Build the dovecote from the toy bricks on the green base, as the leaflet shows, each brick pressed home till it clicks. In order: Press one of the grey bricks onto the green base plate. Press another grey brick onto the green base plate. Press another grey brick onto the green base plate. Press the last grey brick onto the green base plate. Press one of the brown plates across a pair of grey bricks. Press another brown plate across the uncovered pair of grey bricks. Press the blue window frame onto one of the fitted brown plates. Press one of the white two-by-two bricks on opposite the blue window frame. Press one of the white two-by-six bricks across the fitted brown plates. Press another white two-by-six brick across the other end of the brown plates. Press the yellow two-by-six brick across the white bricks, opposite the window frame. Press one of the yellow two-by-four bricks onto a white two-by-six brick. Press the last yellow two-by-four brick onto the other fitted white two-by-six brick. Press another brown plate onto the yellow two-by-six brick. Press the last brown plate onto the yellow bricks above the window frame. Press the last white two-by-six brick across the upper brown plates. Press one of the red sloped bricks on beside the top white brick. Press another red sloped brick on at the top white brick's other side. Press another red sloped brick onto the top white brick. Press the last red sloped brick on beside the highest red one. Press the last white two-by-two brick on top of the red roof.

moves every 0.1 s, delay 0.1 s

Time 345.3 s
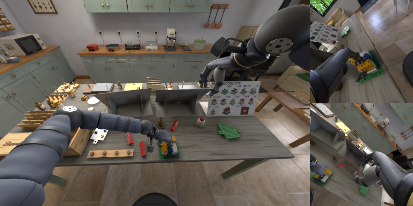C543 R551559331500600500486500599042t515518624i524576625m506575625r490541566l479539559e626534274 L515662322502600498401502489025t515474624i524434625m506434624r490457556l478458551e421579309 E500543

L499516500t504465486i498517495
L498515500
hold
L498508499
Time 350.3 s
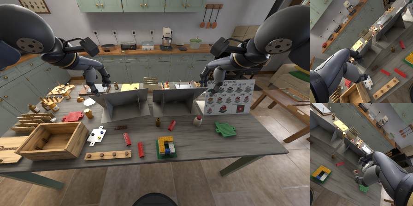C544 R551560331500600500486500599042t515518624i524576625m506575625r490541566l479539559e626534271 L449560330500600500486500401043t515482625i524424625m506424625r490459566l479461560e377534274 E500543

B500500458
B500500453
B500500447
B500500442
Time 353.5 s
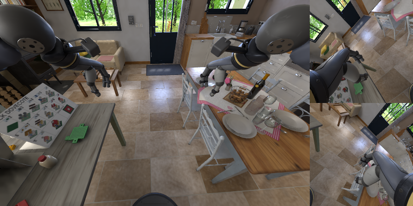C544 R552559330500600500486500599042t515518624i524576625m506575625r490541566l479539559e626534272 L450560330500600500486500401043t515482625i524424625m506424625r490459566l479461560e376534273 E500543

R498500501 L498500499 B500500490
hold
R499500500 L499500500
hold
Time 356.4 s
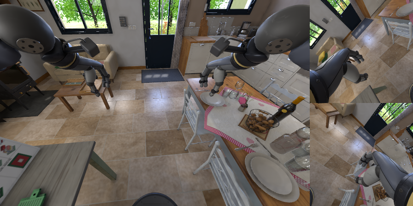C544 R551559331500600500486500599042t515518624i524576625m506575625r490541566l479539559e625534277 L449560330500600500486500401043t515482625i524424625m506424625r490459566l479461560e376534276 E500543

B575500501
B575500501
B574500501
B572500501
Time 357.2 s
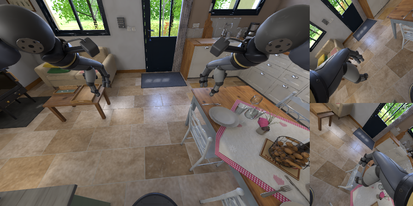C544 R551560330500600500486500599042t515518624i524576625m506575625r490541566l479539559e625534276 L449560330500600499486499401043t515482625i524424625m506424625r490459566l479461560e376534275 E500543

B559500501
B556500501
B552500501
B547500501
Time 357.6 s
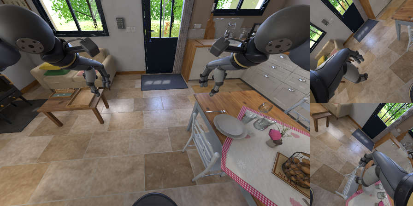C544 R551560330500600500486500599042t515518624i524576625m506575625r490541566l479539559e625534273 L449560330500600499486499401043t515482625i524424625m506424625r490459566l479461560e376534272 E500543

B542500501
B538500500
B534500500
B528500500
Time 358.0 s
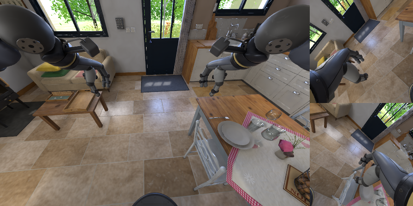C544 R551560330500600500486500599042t515518624i524576625m506575625r490541566l479539559e625534274 L449560330500600499486499401043t515482625i524424625m506424625r490459566l479461560e376534274 E500543

B523500500
B518500500
B512500500
B506500500
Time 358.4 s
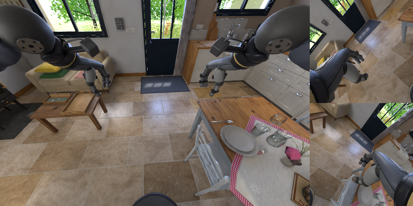C544 R551560330500600500486500599042t515518624i524576625m506575625r490541566l479539559e625534273 L449560330500600499486499401043t515482625i524424625m506424625r490459566l479461560e376534272 E500543

B503500501
B505500505
B509500511
B515500519
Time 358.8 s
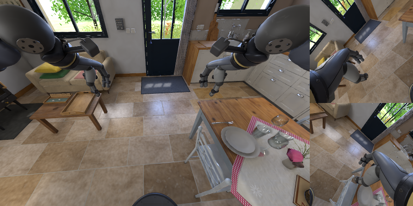C543 R551559331500600500486500599042t515518624i524576625m506575625r490541566l479539559e625534275 L449559330500600500486500401043t515482625i524424625m506424625r490459566l479461560e375534273 E500543

B521501526
R498501504 L498501503 B526501532
B531501537
B536502543
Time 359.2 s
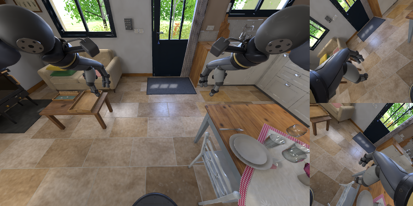C544 R551559331500600500486500599042t515518624i524576625m506575625r490541566l479539559e624534277 L449560330500600500486500401043t515482625i524424625m506424625r490459566l479461560e375534272 E500543

B540502550
L499501501 B544502554
B549503558
B553503564
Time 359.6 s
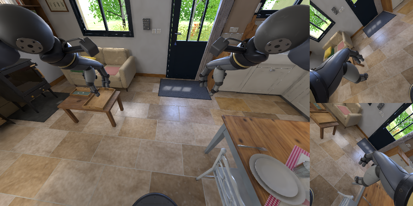C543 R551559331500600500486500599042t515518624i524576625m506575625r490541566l479539559e623534280 L449559330500600500486500401043t515482625i524424625m506424625r490459566l479461560e374534272 E500543

B557504568
R498500501 B560504572
B562505575
B564505577
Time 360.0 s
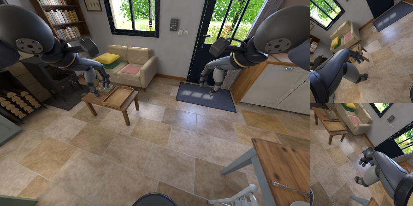C544 R551559331500600500486500599042t515518624i524576625m506575625r490541566l479539559e623534281 L449560330500600500486500401043t515482625i524424625m506424625r490459566l479461560e373534272 E500543

L498500500 B567505579
B569505581
L498500500 B570506584
B570506585
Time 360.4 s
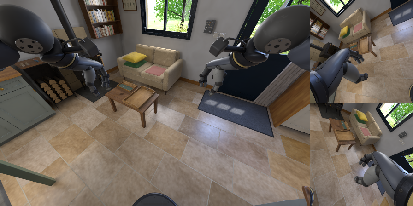C544 R551560331500600500486500599042t515518624i524576625m506575625r490541566l479539559e623534281 L449560330500600500486500401043t515482625i524424625m506424625r490459566l479461560e373534272 E500543

B570506584
R497499499 B571506584
B570506584
B569506583
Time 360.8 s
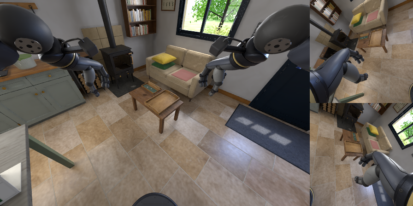C544 R551560331500600500486500599042t515518624i524576625m506575625r490541566l479539559e625534273 L449560329500600500486500401043t515482625i524424625m506424625r490459566l479461560e375534272 E500543

B568506581
B566506579
B564505576
B561505572
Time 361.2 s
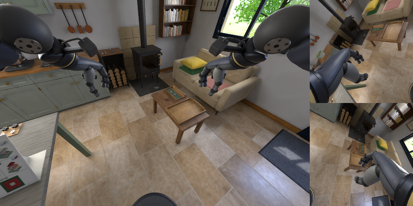C544 R551560331500600500486500599042t515518624i524576625m506575625r490541566l479539559e623534280 L449560329500600499486499401043t515482625i524424625m506424625r490459566l479461560e373534271 E500543

B558505569
B555504565
B552504559
R500499498 L500500499 B548503555
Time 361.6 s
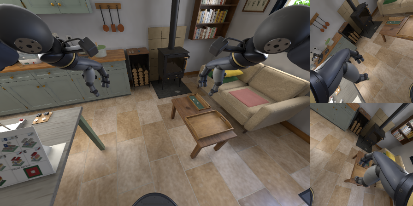C544 R551560331500600500486500599042t515518624i524576625m506575625r490541566l479539559e625534273 L449560329500600499486499401043t515482625i524424625m506424625r490459566l479461560e375534271 E500543

B543503550
B539502543
B534502537
B529502531
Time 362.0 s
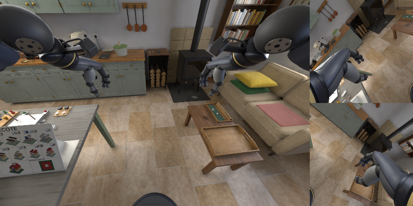C544 R551560331500600500486500599042t515518624i524576625m506575625r490541566l479539559e625534273 L449560329500600499486499401043t515482625i524424625m506424625r490459566l479461560e375534271 E500543

R501500498 B524501525
L501499498 B519501517
R502499498 L502499499 B513501512
B508501508
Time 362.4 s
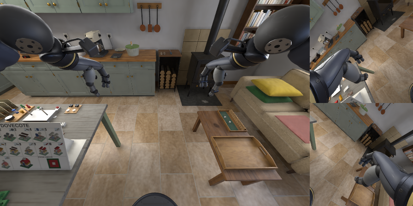C544 R551560331500600500486500599042t515518624i524576625m506575625r490541566l479539559e626534273 L449560329500600499486499401043t515482625i524424625m506424625r490459566l479461560e376534272 E500543

R501499497
B503501501
B506501502
B510501502
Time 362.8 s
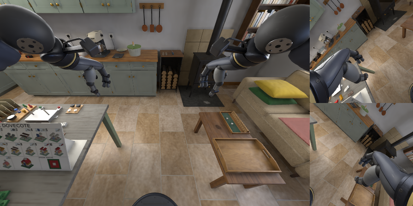C543 R551559331500600500486500599042t515518624i524576625m506575625r490541566l479539559e625534274 L449559330500600500486500401043t515482625i524424625m506424625r490459566l479461560e375534273 E500543

B515501499
B520501497
B524500495
B528500492
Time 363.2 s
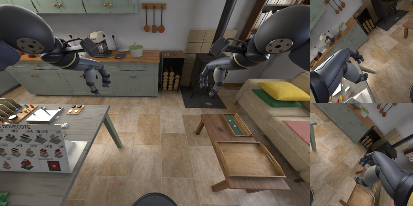C544 R551559331500600500486500599042t515518624i524576625m506575625r490541566l479539559e626534275 L449560330500600500486500401043t515482625i524424625m506424625r490459566l479461560e376534274 E500543

B532500492
B536500491
B540499491
B544499491
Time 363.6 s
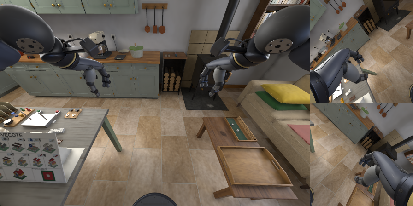C543 R551559331500600500486500599042t515518624i524576625m506575625r490541566l479539559e626534276 L449560330500600500486500401043t515482625i524424625m506424625r490459566l479461560e376534275 E500543

B547499493
B550499494
B554498494
B557498495
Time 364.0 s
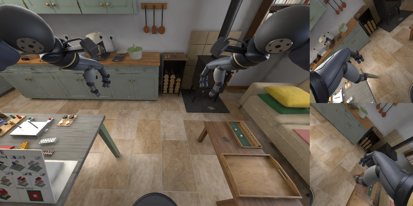C544 R551559331500600500486500599042t515518624i524576625m506575625r490541566l479539559e625534273 L449560330500600500486500401043t515482625i524424625m506424625r490459566l479461560e376534272 E500543

B560498497
B563498499
B565498500
B567499502
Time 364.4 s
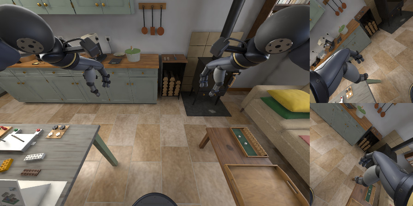C544 R551559331500600500486500599042t515518624i524576625m506575625r490541566l479539559e625534273 L449560330500600500486500401043t515482625i524424625m506424625r490459566l479461560e376534273 E500543

B569499503
B571499502
B573499502
B574499503
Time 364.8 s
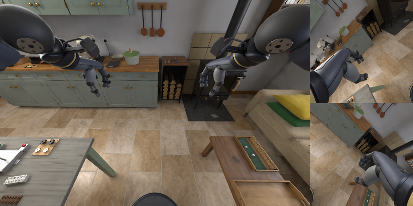C544 R551559331500600500486500599042t515518624i524576625m506575625r490541566l479539559e626534273 L449560330500600500486500401043t515482625i524424625m506424625r490459566l479461560e376534273 E500543

B575499503
B576499503
B577500503
B577500503
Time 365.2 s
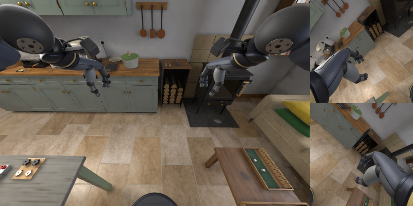C544 R551559331500600500486500599042t515518624i524576625m506575625r490541566l479539559e625534278 L449560330500600500486500401043t515482625i524424625m506424625r490459566l479461560e375534276 E500543

B577500501
B577499500
B576499501
B575500502
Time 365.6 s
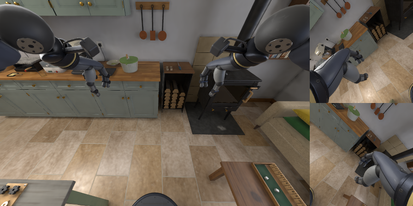C544 R551559330500600500486500599042t515518624i524576625m506575625r490541566l479539559e626534277 L449560330500600500486500401043t515482625i524424625m506424625r490459566l479461560e376534276 E500543

B575500503
B574500501
B572500501
B570500501
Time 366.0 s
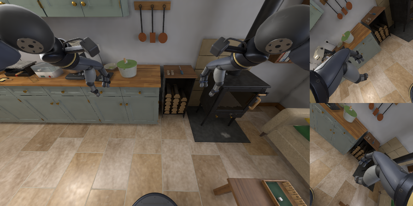C544 R551559330500600500486500599042t515518624i524576625m506575625r490541566l479539559e626534277 L449560330500600500486500401043t515482625i524424625m506424625r490459566l479461560e376534276 E500543

B568500501
B566500501
B564500501
B562500500
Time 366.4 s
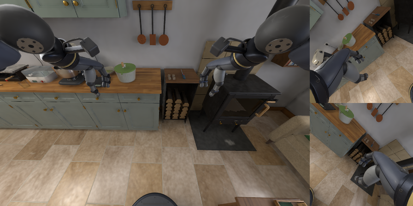C544 R551559330500600500486500599042t515518624i524576625m506575625r490541566l479539559e625534276 L449560330500600500486499401043t515482625i524424625m506424625r490459566l479461560e376534276 E500543

B559500500
B555500501
B552500501
B549500501
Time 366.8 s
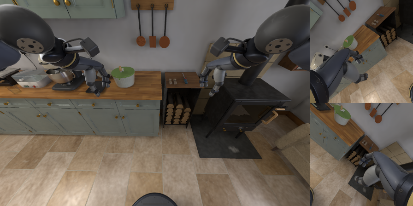C544 R551560330500600500486500599042t515518624i524576625m506575625r490541566l479539559e625534275 L449560330500600499486499401043t515482625i524424625m506424625r490459566l479461560e376534274 E500543

B546500500
B542500500
B538500500
B534500500
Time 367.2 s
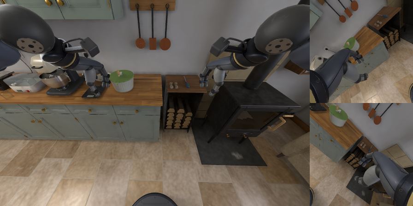C544 R551560330500600500486500599042t515518624i524576625m506575625r490541566l479539559e625534275 L449560330500600499486499401043t515482625i524424625m506424625r490459566l479461560e376534274 E500543

B530500500
B526500500
B522500500
B518500500
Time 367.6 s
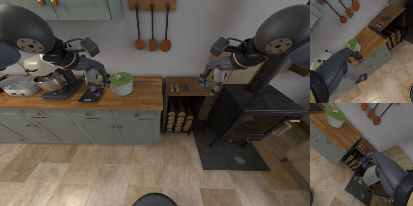C544 R551560330500600500486500599042t515518624i524576625m506575625r490541566l479539559e625534273 L449560330500600499486499401043t515482625i524424625m506424625r490459566l479461560e376534272 E500543

B514500500
B509500500
B504500499
B502500500
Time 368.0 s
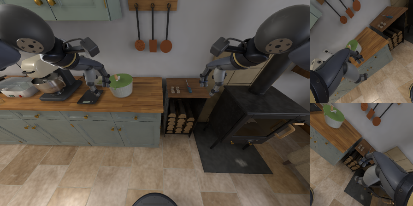C544 R551560330500600500486500599042t515518624i524576625m506575625r490541566l479539559e625534272 L449560330500600499486499401043t515482625i524424625m506424625r490459566l479461560e376534272 E500543

B503500505
B505500513
B508500521
B512500527
